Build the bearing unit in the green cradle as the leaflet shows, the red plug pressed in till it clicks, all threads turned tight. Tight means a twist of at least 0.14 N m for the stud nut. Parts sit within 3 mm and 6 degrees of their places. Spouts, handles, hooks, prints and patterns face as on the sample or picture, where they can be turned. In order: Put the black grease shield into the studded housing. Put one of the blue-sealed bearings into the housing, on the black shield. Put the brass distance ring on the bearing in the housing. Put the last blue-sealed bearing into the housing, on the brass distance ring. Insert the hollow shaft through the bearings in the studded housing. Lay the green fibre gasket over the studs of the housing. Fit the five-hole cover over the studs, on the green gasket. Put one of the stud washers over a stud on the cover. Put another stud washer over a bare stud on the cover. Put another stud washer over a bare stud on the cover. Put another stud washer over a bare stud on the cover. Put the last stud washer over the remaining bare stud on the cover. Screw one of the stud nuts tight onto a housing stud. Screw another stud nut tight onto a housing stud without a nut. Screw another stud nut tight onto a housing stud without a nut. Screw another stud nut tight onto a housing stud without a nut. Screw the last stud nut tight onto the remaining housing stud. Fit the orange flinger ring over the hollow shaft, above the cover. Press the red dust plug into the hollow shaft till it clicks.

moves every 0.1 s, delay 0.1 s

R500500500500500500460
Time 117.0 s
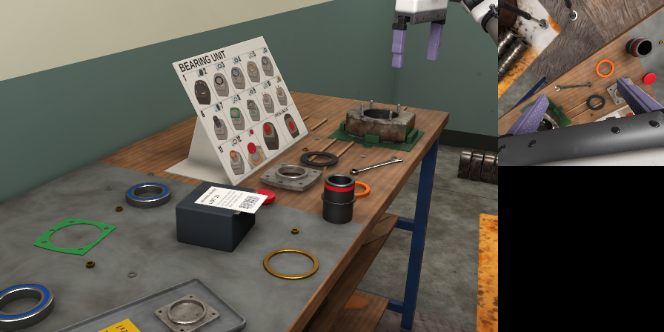C522 R580555531499600500425500434110e634527596

R502500504500502500460
R505500511500504500460
R511502523500509500500
R516504535500514500460
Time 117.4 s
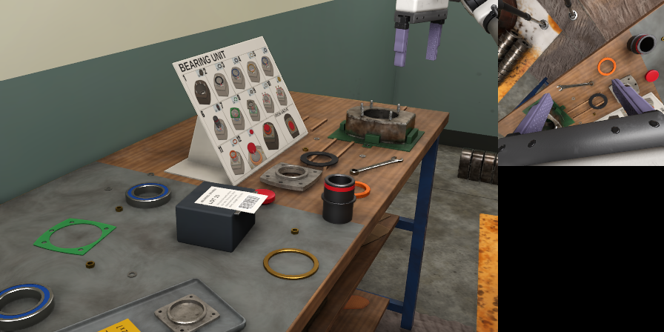C522 R582555533499600500422499437089e636528597

R520507542500518500460
R521510545500519500460
R520514544500520500469e547519506
R519518542500520499500e554510498
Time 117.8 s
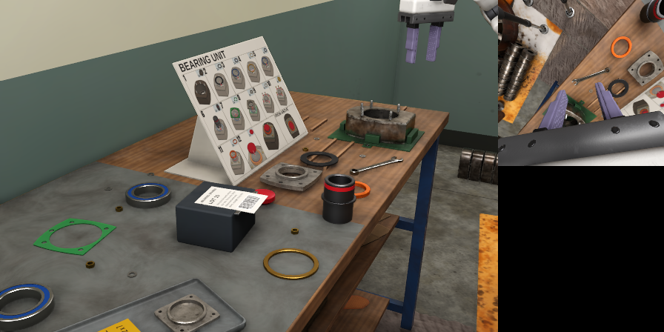C522 R589559550499600500409499458039e652535601

R519522540500520499500e555506492
R518526538500519500500e549510491
R516530536500519500500e546507488
R515533535500520500500e543504485
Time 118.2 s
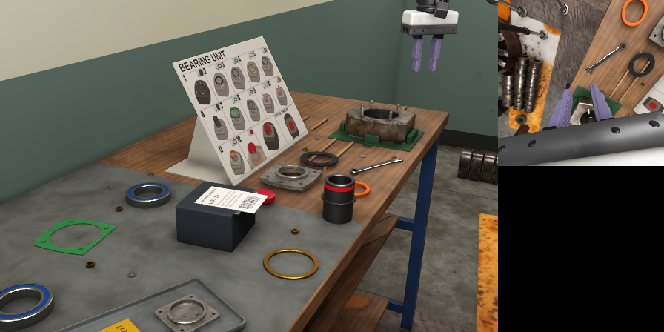C522 R597568566499600499401499484029e673540600

R516537533501520500500e538509487
R515541531501520500500e531518492
R513543530500519500500e526521494
R513543528500518500500
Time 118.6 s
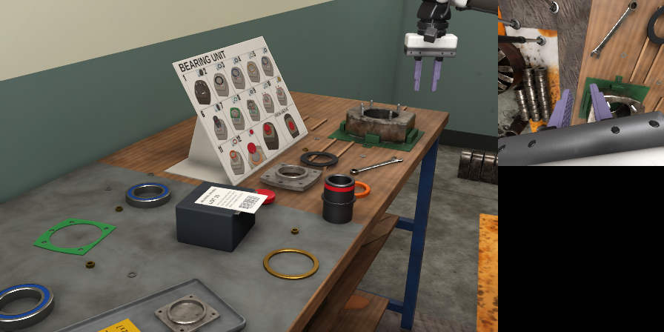C522 R603584579500600500401500512029e688544595

R511536523501515500500
R508526515501511500500
R503514509500507500500
R501506504500503500500
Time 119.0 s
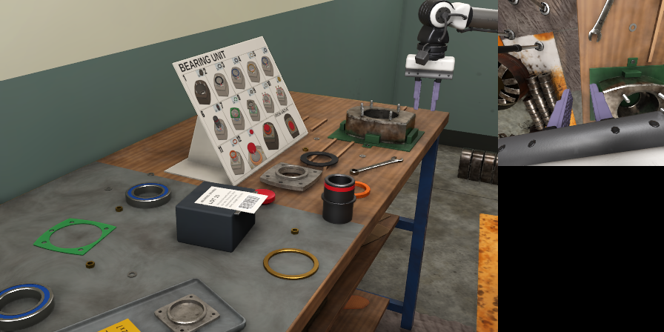C522 R607597587500600500405500531029e696551593

R500501501
hold
hold
hold
B501503500
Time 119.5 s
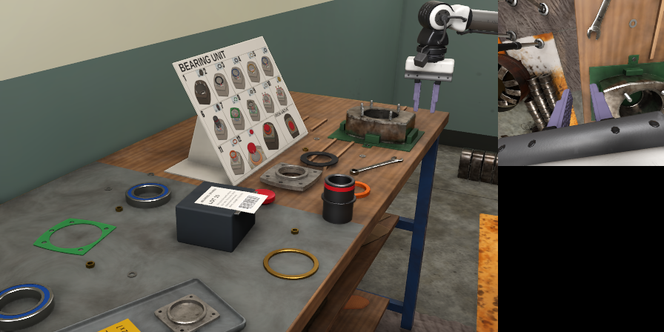C522 R607598588500600500405500532029e696551593

B502507500
B504513499
B506518499
B508523499
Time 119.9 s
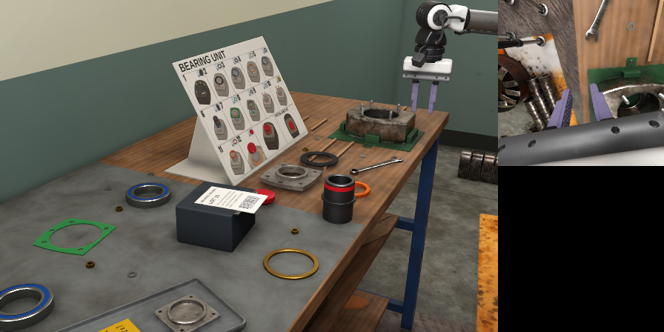C522 R605598587500600500405500532029e694551592

B509528499
B511532499
B512536499
B513539499
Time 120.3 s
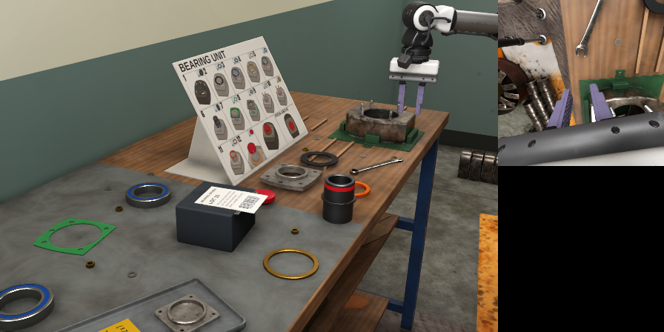C522 R595598583500600500405500533029e684551588

B514542498
B515544498
B515545498
B515546499
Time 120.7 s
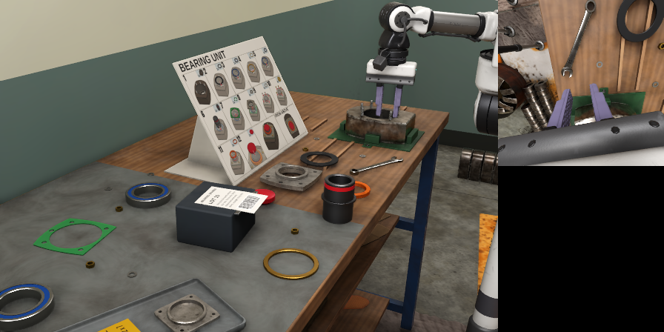C522 R579597577500600500406500533029e668551582

B515547499
B515547499
B515546498
B515544498
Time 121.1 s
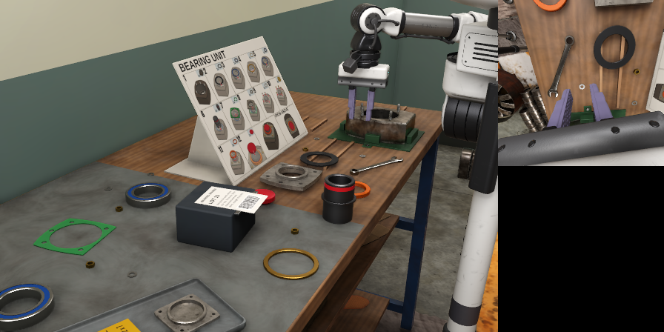C522 R561598570500600500406500533029e650551574

B514542498
B513539499
B512536499
B511533499
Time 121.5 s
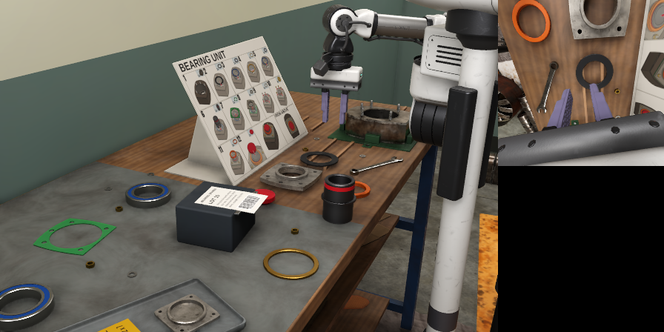C522 R545598564500600500406500534029e634551568

B510529499
B508524499
B507519499
B505514499
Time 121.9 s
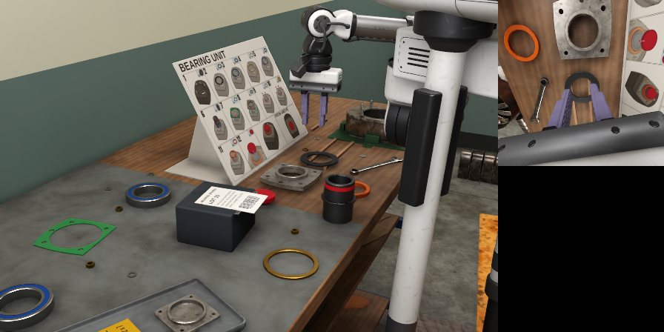C522 R533598559500600500406500534029e623551563

B503509500
hold
hold
hold
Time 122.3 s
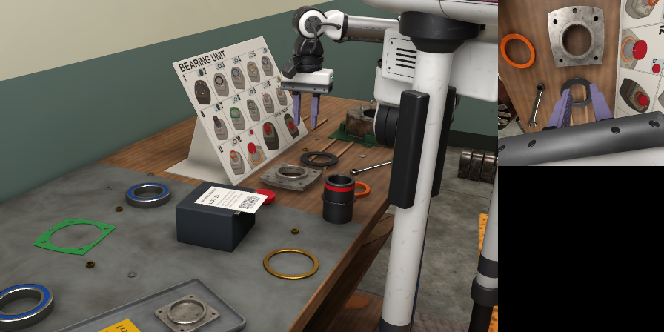C522 R529598558500600500406500534029e619551561

hold
hold
R504501505500503500500
R509503511500507500500
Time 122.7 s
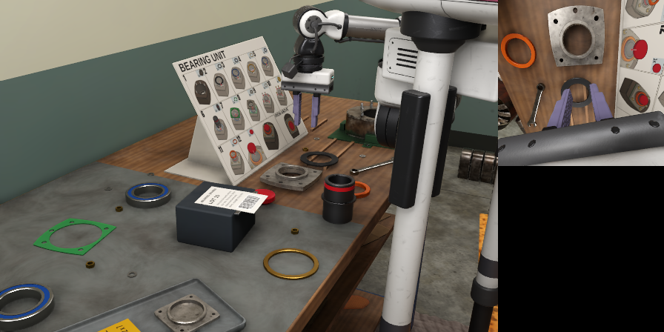C522 R529598558500600500406500534029e619551562

R515510517500512500500
R518518520500517500500
R517529520500520500500
R514535516500519500500
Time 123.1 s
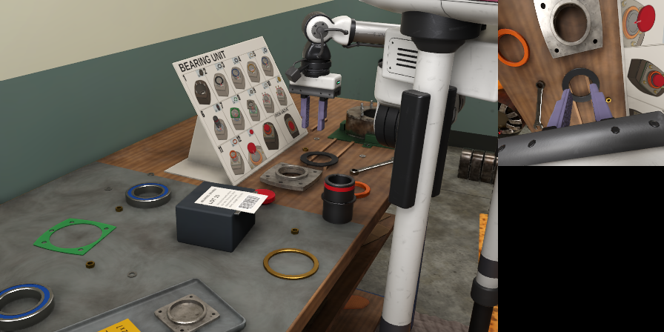C522 R535603565500600500414500551029e624554558

R509531511501515500500
R506521507501510500500
R502511503500505500500
R501504501
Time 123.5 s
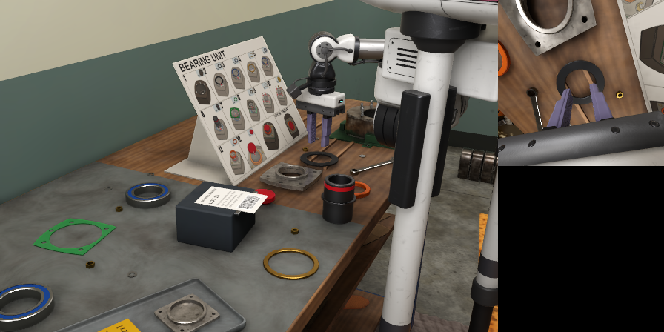C522 R539614569500600500425500567029e628558556

hold
hold
hold
R500505500501500500500
R501510500
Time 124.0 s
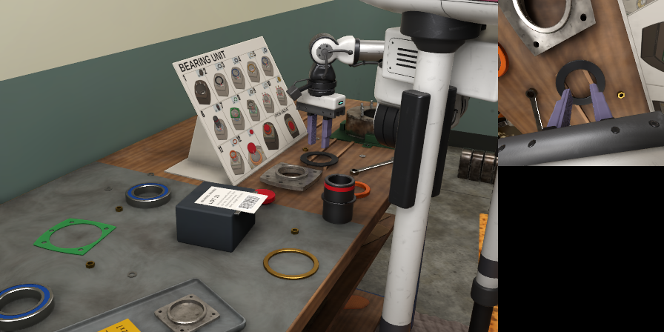C522 R539614569500600500426500567029e628559556

R502516500
R503518501
R502517501
R501512501
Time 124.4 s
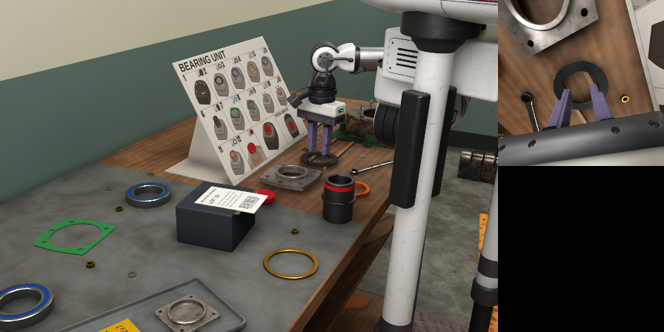C522 R540620569500600501426500567029e629561556

R500508500
R500504500501500500518
hold
hold
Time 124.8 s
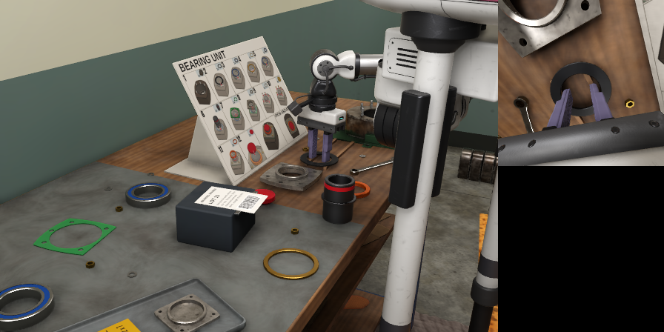C522 R540623569500600501426499567029e629563556

hold
hold
hold
hold
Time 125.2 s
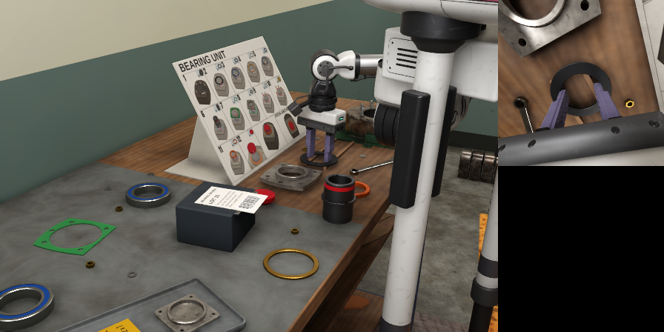C522 R540623569500600501426499567042e629563556

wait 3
R500491500
R501482501500501500500
R506475507500505500500
R512474514500509500500
R519474522500514500500
